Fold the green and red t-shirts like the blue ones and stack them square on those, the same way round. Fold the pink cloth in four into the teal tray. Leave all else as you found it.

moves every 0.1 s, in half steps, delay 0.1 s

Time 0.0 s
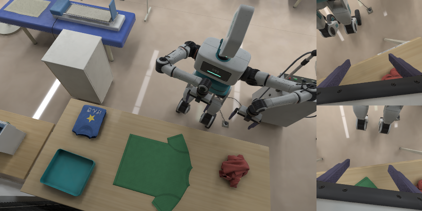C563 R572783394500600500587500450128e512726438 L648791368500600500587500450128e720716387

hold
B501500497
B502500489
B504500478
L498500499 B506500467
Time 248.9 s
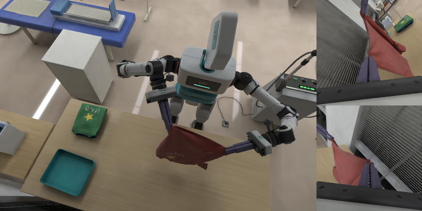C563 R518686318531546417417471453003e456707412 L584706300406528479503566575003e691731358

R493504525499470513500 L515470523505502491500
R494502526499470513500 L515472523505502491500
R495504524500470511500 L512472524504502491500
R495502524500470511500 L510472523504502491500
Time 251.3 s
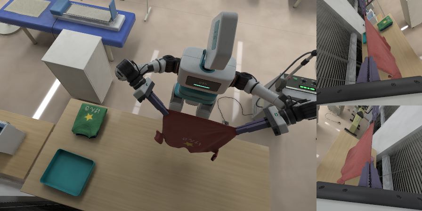C563 R515688335567556451479450416003e456711410 L592688317418556487521550584003e682710355

hold
hold
hold
hold
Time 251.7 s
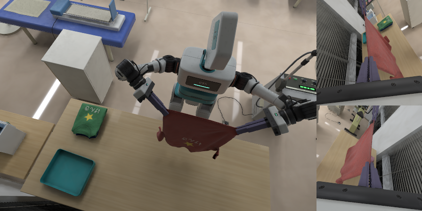C563 R515688335567556451479450416003e456711410 L592688317418556487521550584003e682710355

hold
hold
hold
hold
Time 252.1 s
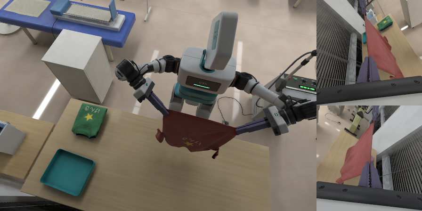C563 R515688335567556451479450416003e456711410 L592688317418556487521550584003e682710355

hold
hold
hold
hold
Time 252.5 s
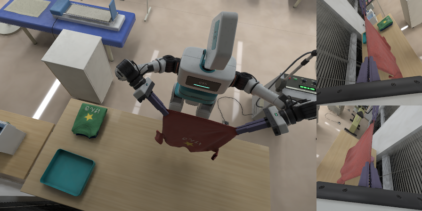C563 R515688335567556451479450416003e456711410 L592688317418556487521550584003e682710355

hold
hold
hold
hold
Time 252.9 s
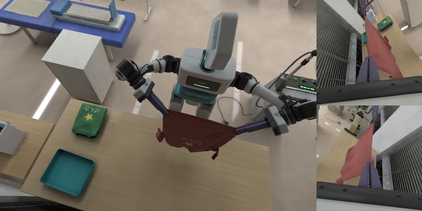C563 R515688335567556451479450416003e456711410 L592688317418556487521550584003e682710355

hold
hold
hold
hold
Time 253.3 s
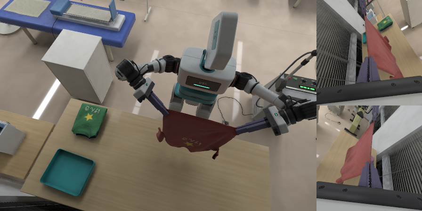C563 R515688335567556451479450416003e456711410 L592688317418556487521550584003e682710355

hold
hold
hold
hold
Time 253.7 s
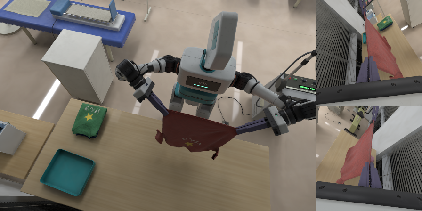C563 R515688335567556451479450416003e456711410 L592688317418556487521550584003e682710355

hold
hold
hold
hold
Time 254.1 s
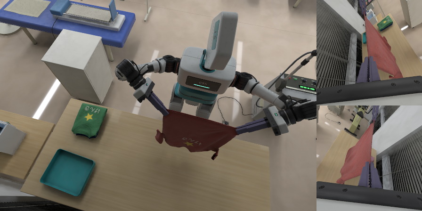C563 R515688335567556451479450416003e456711410 L592688317418556487521550584003e682710355

hold
hold
hold
hold
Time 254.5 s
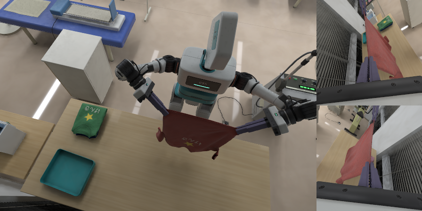C563 R515688335567556451479450416003e456711410 L592688317418556487521550584003e682710355

hold
hold
hold
hold
hold
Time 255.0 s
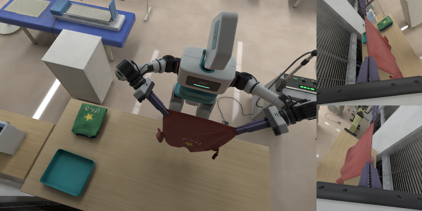C563 R515688335567556451479450416003e456711410 L592688317418556487521550584003e682710355

hold
hold
hold
hold
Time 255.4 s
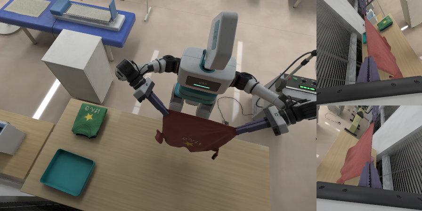C563 R515688335567556451479450416003e456711410 L592688317418556487521550584003e682710355

R503506520 L505504519
R509510544 L511508543502500501500
R515514568501498498500 L517514567
R520518583501498496500 L520518581504502501500
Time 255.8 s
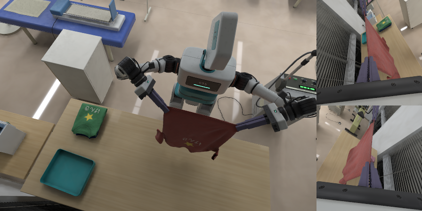C563 R517690344567555451479450416003e453714415 L594690325418556487520550584003e687712358

R521522585 L522522583
R520524583503498497500e475522559 L522524583504502501500
R517526577e479518560 L521524579504502501500
R516526575503496497500 L520526572504502501500
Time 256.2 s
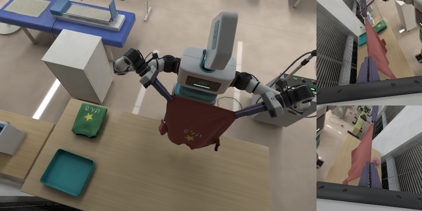C563 R522695361568554451478452415003e447719428 L598695343417555489520548585003e697717367

R516526570503496497500 L517528567504502501500
R515528566503498497500 L516528564506504502500
R516530564503498497500 L516528564506504502500
R516530564504496495500 L518530565504502501500
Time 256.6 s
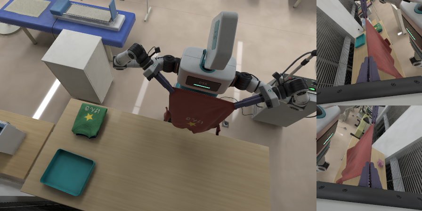C563 R525701376570554453478454414003e445724441 L602701357416554491521546586003e705722377

R514530563 L517530562504502501500
R512532558503498497500 L514532559506502502500
R512534547503498497500 L511534549506504502500
R509534538503496497500 L510534536504504501500
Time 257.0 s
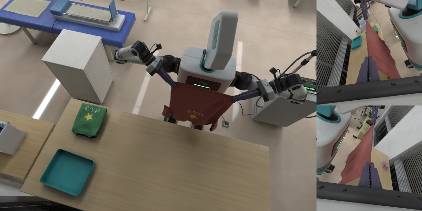C563 R528708388572553455478456413003e445727457 L605708370415552494521544587003e712727390

R504536523503498497500 L507536522504502500500
R500538511503498497500 L503538510
R499542502501498498500 L501542503502502501500e511514543
R499546497 L501546498e511516545
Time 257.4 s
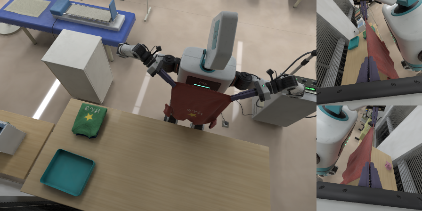C563 R529717391574552457479457412003e448729470 L605717373415552496522542588003e715730401

R499546497 L501546496500500500500e508512540
R498542495 L500542494e507508533
R496534488501502503500 L499534487501498498500e503502514
R493526478503502503500 L496528477502498494500e498496489
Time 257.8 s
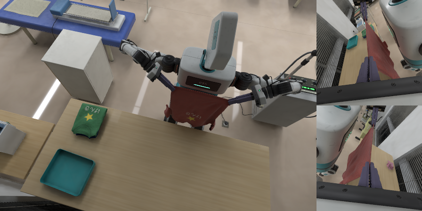C563 R529726390574552457479457412003e451729477 L605726371415552496522542588003e716732407

R487522454504502506500 L490520453501498492500e495490457
R482518431506504507500 L484518430501496492500e488486431
R478516412506504507500 L479516410501496492500
R476514401504504506500 L478516402501496492500
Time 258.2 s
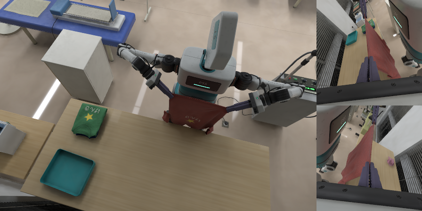C563 R525730376571557458479460411003e446729461 L602730358418557495522540589003e713730394

R475516398503504508500 L477516399501496492500
R474518400505504508500 L476518401501496492500
R477524410506504507500 L477524410503496493500
R480530419507504505500 L480532417503496493500
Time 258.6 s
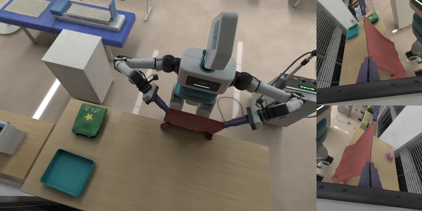C563 R520734355567562459479463409003e444732439 L596734337422562495523537590003e705729375

R479540426507504505500 L484540425504496491500
R480550428509504505500e507496453 L485550428505496491500e467502457
R482560431509504504500 L484560430507496492500e471502463
R483564433509504504500 L483566432505496491500
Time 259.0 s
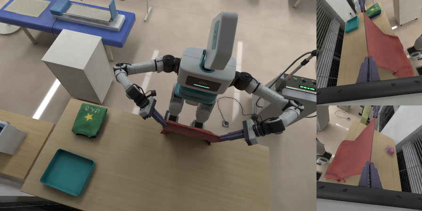C563 R516745339564567462478469408003e446733427 L593745321426567496523531592003e698730365

R483574433509504505500 L483574433505496491500
R484576436509502505500 L486578437507496492500
R487564450507502503500 L490566449505498493500
R490548464506502502500 L493548463502498494500
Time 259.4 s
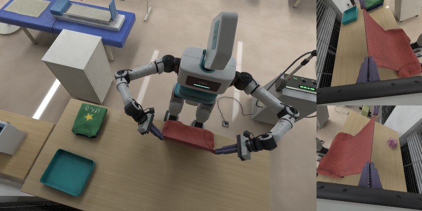C563 R513761326562571467478475406003e450737416 L590761307430572499524525594003e690733357

R494524483 L496524483
R498508495499502502500
hold
L503498499
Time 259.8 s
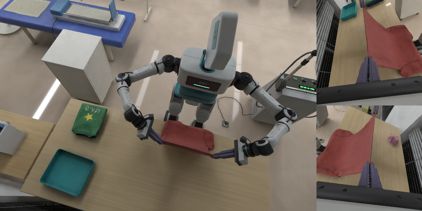C563 R512764323561572467477476406003e451738415 L589764305431572498523524594003e689734356

hold
hold
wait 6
R499498502 L499500502
R500498504 L500500504 B502500500
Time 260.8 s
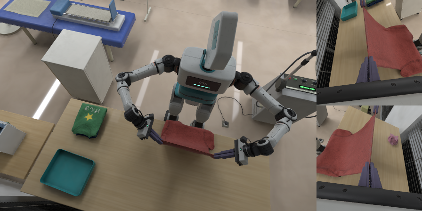C563 R512764324561572466477475406003e451738415 L589764305431572498523524594003e689734356

R502500507 L502500507 B503500500
R501502509 L502500507 B505500501
R504500512 L504500512 B507500501
R505498515 L505498515 B508500501
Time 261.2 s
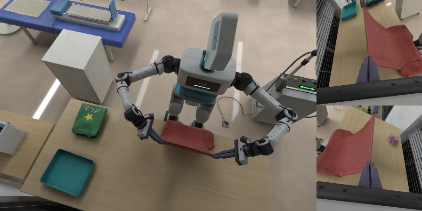C563 R512764324561572466477475406003e450738414 L589764305431572498523524594003e690734355

R502500518 L502500518 B509500500
R502500522 L503500520 B510500501
R504500523 L504500523 B512500501
R506500524 L508500524 B513500501
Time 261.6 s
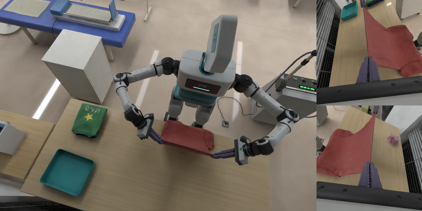C563 R512764323561572466477475406003e447738413 L589764305431572498522525594003e691734354

R505500526 L507500526 B514500501
R506500528 L504500527502502501500 B515500501
R506500530 L506500528 B515500501
R506500530 L506500528 B516500501
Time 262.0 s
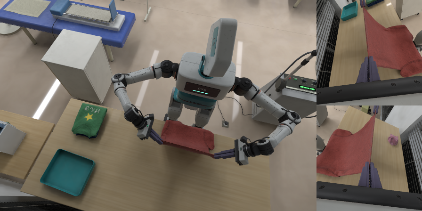C563 R512764323561572467477475406003e444738412 L589764305431572498523524594003e693734351

R507500533 L506500530 B516500502
R507500533500502500500 L506500530 B516500502
R507500533 L507500531 B516500501
R505500532 L505500532500502500500 B517500501
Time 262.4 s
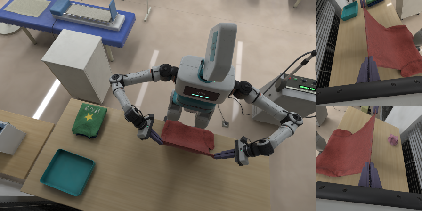C563 R513764323560572466477475406003e441737411 L589764305431572498522524594003e695734349

R505500532 L506500530 B516500501
R506500530 L506500528 B516500501
R506500530 L506498528 B515500501
R504500527 L505500526 B514500502
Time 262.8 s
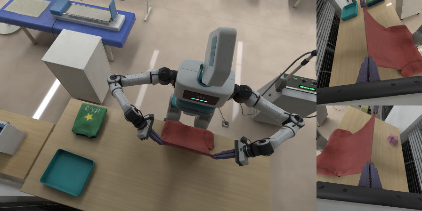C563 R512764323561572466477475406003e438737409 L589764304431572498523524594003e696734346

R505500526 L504500523 B513500502
R504500523 L504500523 B512500501
R503500520 L504500523 B511500500
R503500520 L504500519 B510500501
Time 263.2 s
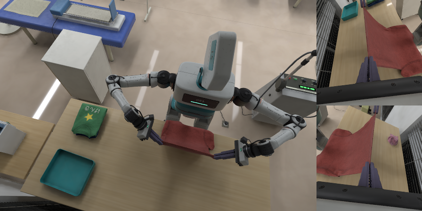C563 R512764322561572467478475406003e436736408 L589764304431572498522524594003e697733345

R502500518 L502500516500502500500 B509500501
R503500514 L502500511 B507500501
R500500511500502500500 L500500511 B505500500
R501500509 B504500500
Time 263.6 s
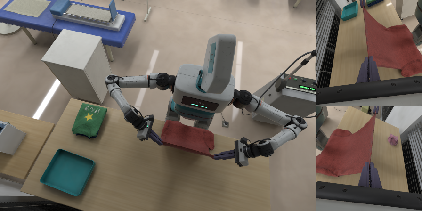C563 R512764322560572466477475406003e435735408 L589764304431572498523524594003e698733344

R500498506 L500498504
hold
hold
hold
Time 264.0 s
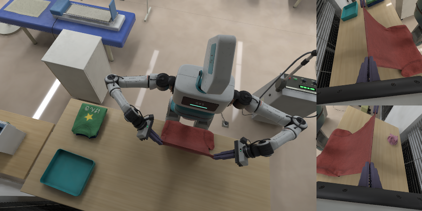C563 R512764322560572466477475406003e435735408 L589764304431572498523524594003e698733343

hold
hold
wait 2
R498514489502500501500 L498514489503500499500
R494530476506500500500 L494530476503500497500
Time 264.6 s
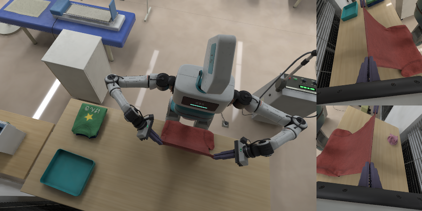C563 R512765322560572466477475406003e435735407 L589765303431572499523524594003e697733343

R489548462510500502500 L489548462507500494500
R486562452510502502500 L487560450509498493500
R487568450512502502500 L488568448509498493500
R487568450512502502500 L488568448507498492500
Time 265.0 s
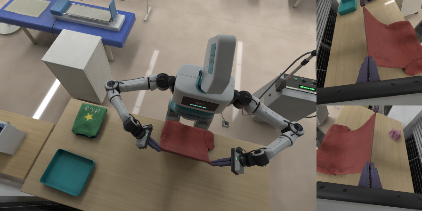C563 R509777312560575472477483404003e436740397 L586777293434575503524517596003e691737334

R487568450509502504500 L490568449507498492500
R487568450509502504500 L489568451509498493500
R487572450512500502500 L489570451509500493500
R485574449512500502500 L489574451509500493500
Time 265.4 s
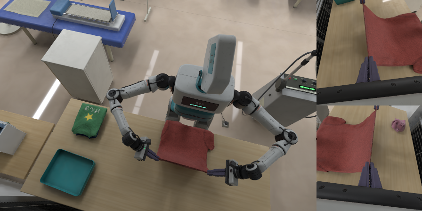C563 R507793301558579479477491403003e440746385 L583793282439578508524508597003e683743325

R487576450512502502500 L488576448510498491500e449520461
R488574453512502502500 L489576451510498491500
R489570455512500502500 L489568455507498492500
R490564460512500502500 L492564460509498493500
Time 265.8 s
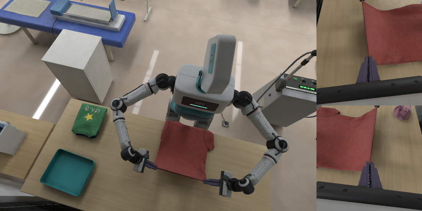C563 R504809291558581487477501403003e448753372 L581809272443581515524499597003e671748317

R491556469512502502500 L493556467509500493500
R491548473509502504500 L495548474507500492500
R494540476509500504500 L496540477507500494500
R495536479510500502500 L495536479508500495500
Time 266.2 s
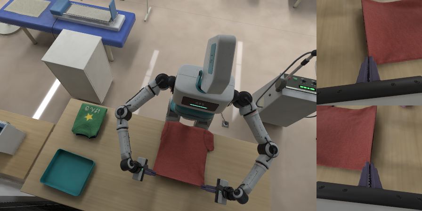C563 R503820285556582494477509403003e455756363 L579820266447582520524491597003e659752312

R495530481510500502500 L495530479508500495500
R493524480508500501500 L495524479507498494500
R493518478506502502500 L495520479504498495500
R495514479504502501500 L497516480503500497500
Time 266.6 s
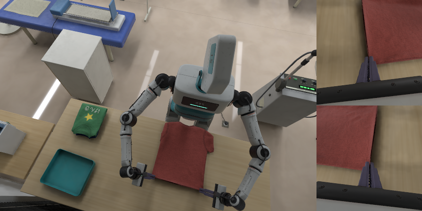C563 R502826280556583499477515404003e463757355 L578826261450583525523485596003e648754309

R496508483504500500500 L498508484503500499500
R496504488 L496504488503500499500
R498502493 L498502493
hold
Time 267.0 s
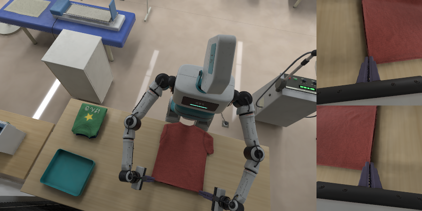C563 R501827277556583501477517404003e469757350 L578827259451583527523483596003e641754307

hold
hold
hold
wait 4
R500500500498500499504 L500500500497500501505
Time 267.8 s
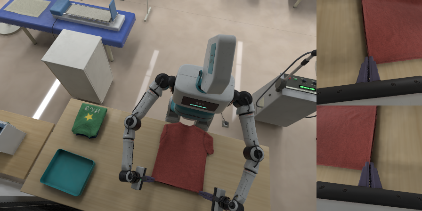C563 R501827277556583501477517404003e469757350 L578827259451583527523483596003e641754307

R499500497497500501512 L499498497496500500512
R498498495495500502500 L498498495495500502500
R497498490491500501521 L499498491493500502517
R498498489489500502500 L498498489490500503500
